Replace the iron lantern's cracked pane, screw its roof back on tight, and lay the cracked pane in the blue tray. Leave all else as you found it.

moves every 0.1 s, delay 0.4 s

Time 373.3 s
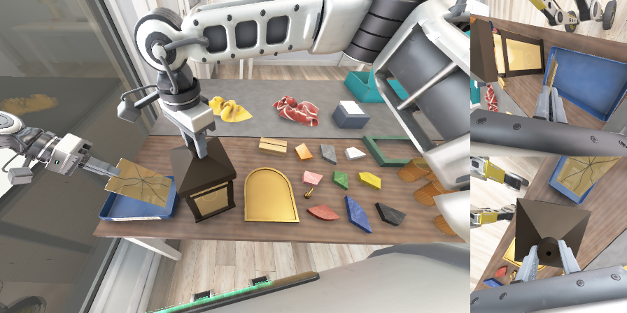C550 R477574312501600500427500569035e549513316 L418596309564576503424564497003e374530240 E489550

R501505500
R501505500
R500505500
R500505500
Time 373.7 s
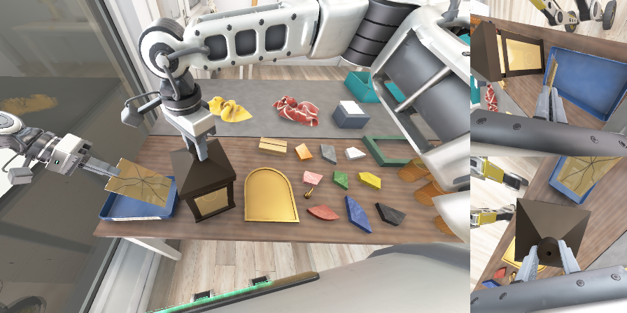C550 R477576312501600500427500569035e549514316 L418596309564576503424564497003e374530240 E489550

R500505500
R500503500
hold
R500500499500500500523
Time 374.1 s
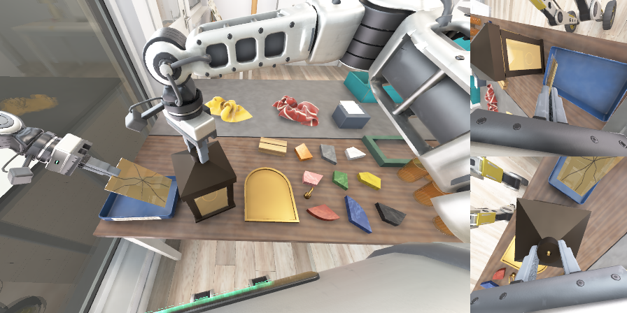C550 R477579312501600500427500569035e549516317 L418596309564576503424564497003e374530240 E489550

hold
hold
hold
hold
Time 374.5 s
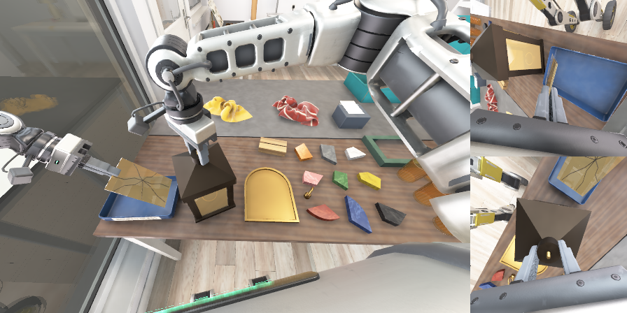C550 R477581312501600500427500569035e549517317 L418596309564576503424564497003e374530240 E489550

hold
hold
R500487500
R500474500
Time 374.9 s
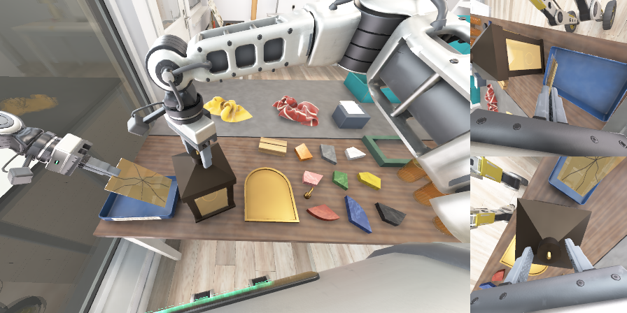C550 R477581312501600500427500569058e548517317 L418596309564576503424564497003e374530240 E489550

R503470500
R509474500500500500495
R522485500
R535498501500499500490e536497499
R547511501e546504498
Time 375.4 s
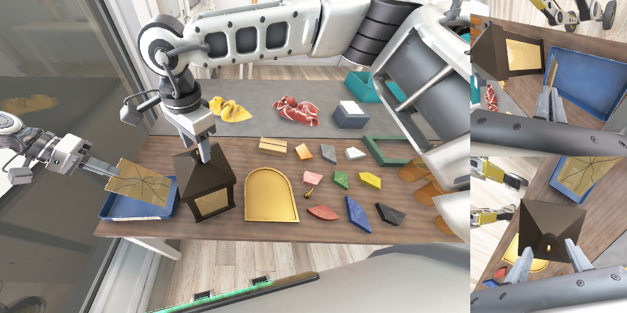C550 R477574312501600500427500569058e549514316 L418596309564576503424565497003e374530240 E489550

R553519500500499500495e553509495
R555525500e555514491
R555528500499500500494e553517487
R554530500e551519483
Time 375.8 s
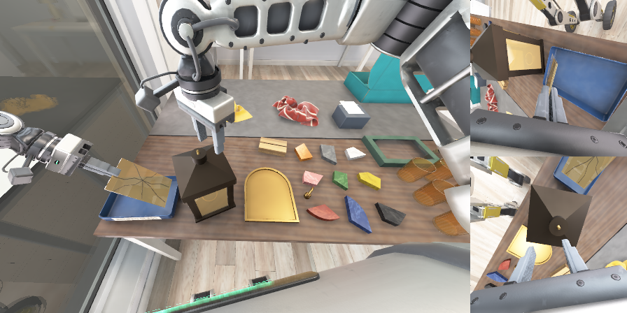C550 R489569312500600500427500568048e558511316 L418596309564576503424565497003e374531240 E489550

R553531500500499500495e549518478
R552532500
R551533500
R551534500500499499500
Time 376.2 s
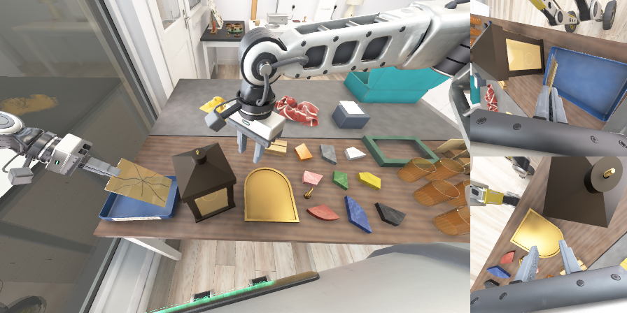C550 R512580313500600500426500568037e581517312 L418596309564576503424565497003e374531240 E489550

R551535500
R550535501
R548536500500499500500
R544534500
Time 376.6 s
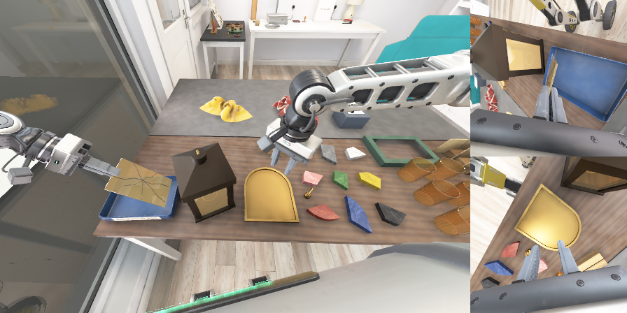C550 R534594313499600500426500567032e602525301 L418596309564576503424565497003e374530240 E489550

R538531500
R527525500
R516518500
R507510501
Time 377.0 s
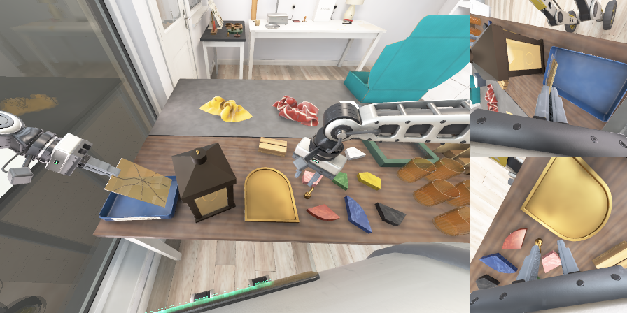C550 R556610313500600500425500566032e617532286 L418596309564576503424565497003e374530240 E489550

R502503501
R500500500
hold
R500501500
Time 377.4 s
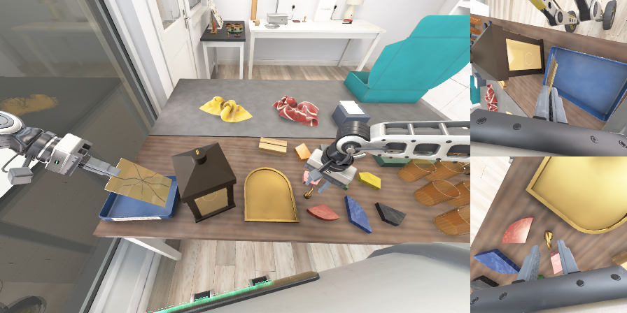C550 R566619313500600500424500565032e621534278 L418596309564576503424564497003e374530240 E489550

R500510500e498499505
R500519500e495502509
R500524500e494503511
R500526499e494506510
R500521500
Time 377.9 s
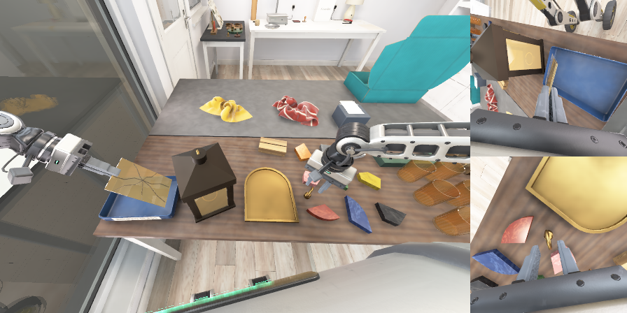C550 R566620313500600500425500566032e621535278 L418596309564576503424564497003e374530240 E489550

R500514500500500500468
R500506500
hold
hold
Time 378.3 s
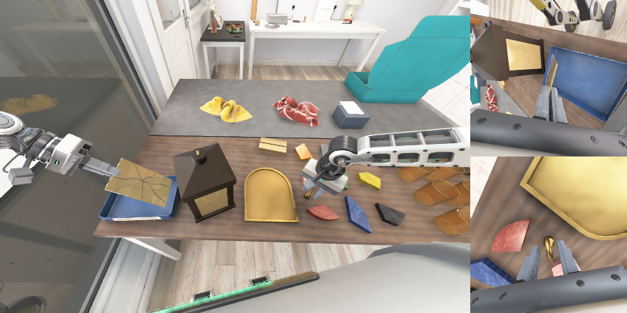C550 R566631313500600500425500566032e619536282 L418596309564576503424564497003e374531240 E489550

hold
hold
hold
R500488500
R500474500
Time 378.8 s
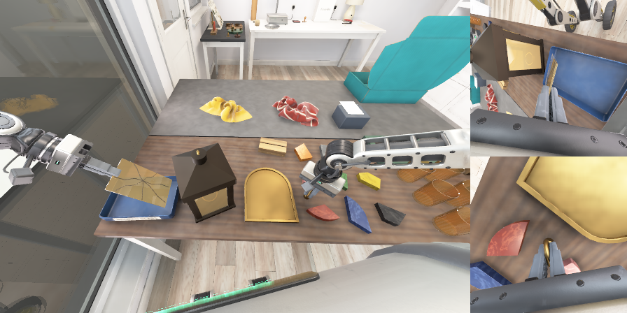C550 R566633313500600500424500566006e618538284 L418596309564576503424565497003e374531240 E489550

R496459501501498500500
R490450500500495500500
R480448500500492500500
R469450500500490500500
R460455500500489500500
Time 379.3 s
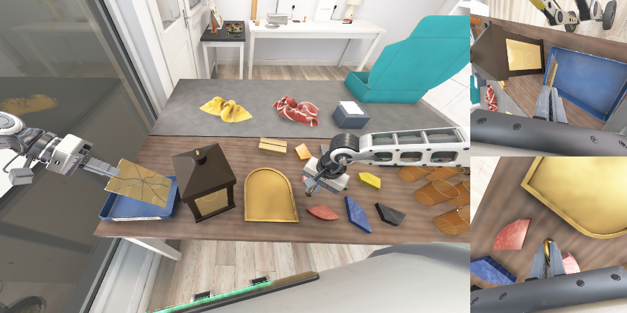C550 R566628313500600500425500566007e619536281 L418596309564576503424564497003e374531240 E489550

R455459500499488500500e477481535
R452463499499487500500
R451465500500487500500
R449467500500487500500
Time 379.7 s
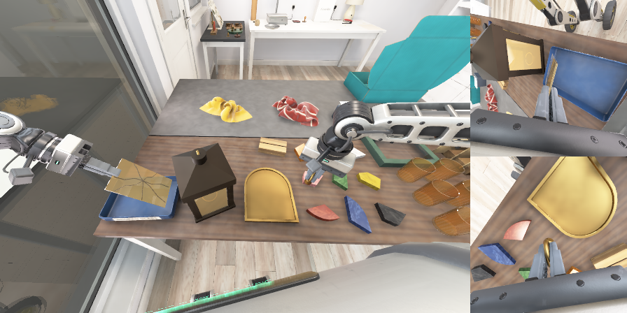C550 R558606313500600501418499557007e620532281 L418596309564576503424564497003e374531240 E489550

R447469500500487500500
R446471500500486500500e452479530
R445473500500486501500e449480525
R445474500500487501500e448482520
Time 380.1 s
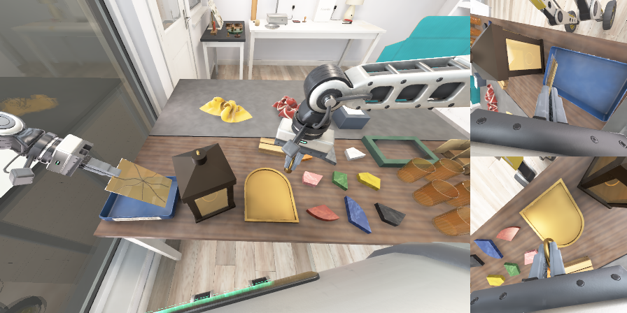C550 R535588313500600500408500539007e607524297 L418596309564576503424564497003e374531240 E489550

R445475500500487501500
R444477499500487500500
R444479499500487500500
R449484500500489501500
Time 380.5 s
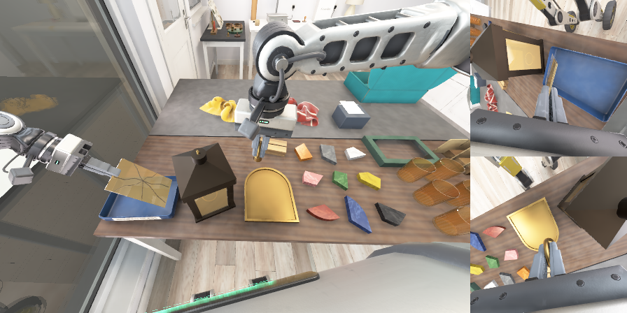C550 R512576313500600500402500519007e586516310 L418596309564576503424564497003e374531240 E489550

R458490500500491501500
R473501500500493501500
R486508500
R495507501501498500500
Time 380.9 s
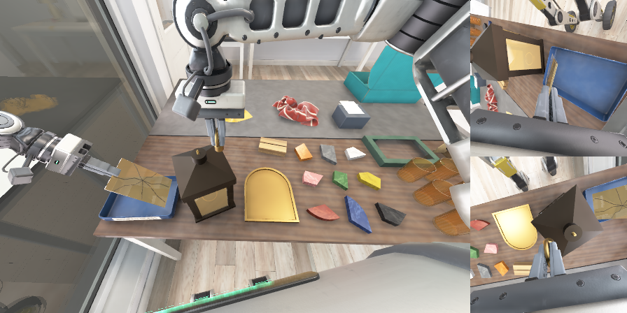C550 R491567312501600500400501502007e562510315 L418596309564576503424564497003e374530240 E489550

hold
R500500500500500500500
hold
hold
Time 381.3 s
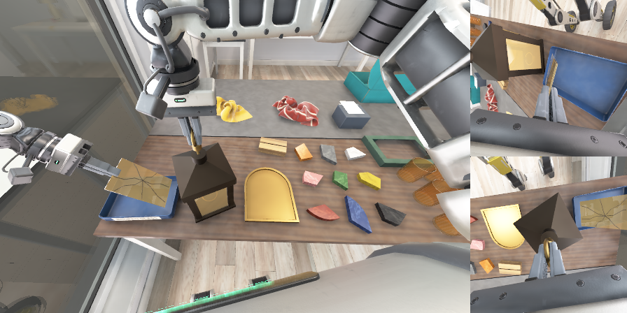C550 R478566312500600499400500492007e550511316 L418596309564576503424564497003e374530240 E489550

R500502500
R500504500
R500505499
R500505500
R501505500
